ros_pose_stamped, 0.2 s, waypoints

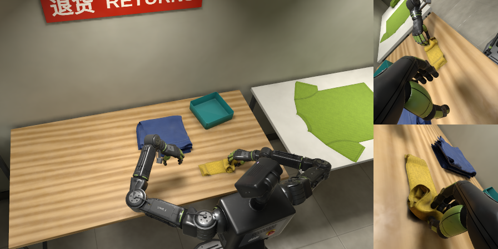R 445 -196 22, 17 19 -97, 63 74 25, 16, tips 16 35 122, 21 66 124, 4 67 124, -13 65 122, -28 67 109. L 479 188 184, 0 0 -100, 17 99 0, 59, tips 15 -10 125, 21 -84 125, 4 -84 125, -13 -85 121, -28 -87 110. Base. Camera -410 591 1673, 57 -30 -77, -38 -92 8
right_pose: {position: {x: 0.4452, y: -0.1961, z: 0.0218}, orientation: {x: 0.342, y: 0.931, z: 0.118, w: 0.046}}
right_gripper: {position: 0.0160}
right_thumb: {thumb_x: 0.0157, thumb_y: 0.0353, thumb_z: 0.1220}
right_index: {index_x: 0.0209, index_y: 0.0661, index_z: 0.1243}
right_middle: {middle_x: 0.0037, middle_y: 0.0666, middle_z: 0.1243}
right_ring: {ring_x: -0.0129, ring_y: 0.0648, ring_z: 0.1217}
right_little: {little_x: -0.0279, little_y: 0.0669, little_z: 0.1092}
left_pose: {position: {x: 0.4790, y: 0.1881, z: 0.1835}, orientation: {x: 0.085, y: 0.996, z: -0.002, w: 0.001}}
left_gripper: {position: 0.0594}
left_thumb: {thumb_x: 0.0148, thumb_y: -0.0097, thumb_z: 0.1247}
left_index: {index_x: 0.0213, index_y: -0.0840, index_z: 0.1255}
left_middle: {middle_x: 0.0040, middle_y: -0.0842, middle_z: 0.1254}
left_ring: {ring_x: -0.0127, ring_y: -0.0849, ring_z: 0.1214}
left_little: {little_x: -0.0277, little_y: -0.0867, little_z: 0.1097}
base: {forward: 0.0000, left: 0.0000, turn_left: 0.000}

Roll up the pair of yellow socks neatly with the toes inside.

right_pose: {position: {x: 0.4466, y: -0.1956, z: 0.0206}, orientation: {x: 0.341, y: 0.932, z: 0.115, w: 0.045}}
right_gripper: {position: 0.0116}
right_thumb: {thumb_x: 0.0159, thumb_y: 0.0375, thumb_z: 0.1214}
right_index: {index_x: 0.0209, index_y: 0.0621, index_z: 0.1243}
right_middle: {middle_x: 0.0037, middle_y: 0.0652, middle_z: 0.1236}
right_ring: {ring_x: -0.0129, ring_y: 0.0634, ring_z: 0.1217}
right_little: {little_x: -0.0279, little_y: 0.0654, little_z: 0.1092}
left_pose: {position: {x: 0.4789, y: 0.1879, z: 0.1836}, orientation: {x: 0.085, y: 0.996, z: -0.002, w: 0.001}}
left_gripper: {position: 0.0595}
left_thumb: {thumb_x: 0.0146, thumb_y: -0.0095, thumb_z: 0.1246}
left_index: {index_x: 0.0212, index_y: -0.0834, index_z: 0.1255}
left_middle: {middle_x: 0.0041, middle_y: -0.0837, middle_z: 0.1255}
left_ring: {ring_x: -0.0126, ring_y: -0.0851, ring_z: 0.1214}
left_little: {little_x: -0.0277, little_y: -0.0862, little_z: 0.1097}
